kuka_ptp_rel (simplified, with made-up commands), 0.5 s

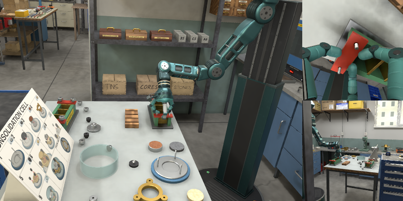R joints 36 25 72 39 -97 95, 470 -203 900, -3 0 -100, -58 -81 1, 33, tips 0 -32 136, 18 11 135, -18 10 134. Torso joints 795. Base. Camera 1350 610 1538, -63 -65 -42, -74 67 7

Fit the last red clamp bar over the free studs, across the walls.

PTP_REL {A1 0.10, A2 -0.04, A3 0.58, A4 0.05, A5 -0.47, A6 0.27}
GRIP(36.9)
SET_thumb({thumb_x 0.0, thumb_y -13.6, thumb_z 8.9})
SET_index({index_x 5.5, index_y 9.5, index_z 5.0})
SET_middle({middle_x -4.6, middle_y 6.6, middle_z 2.5})
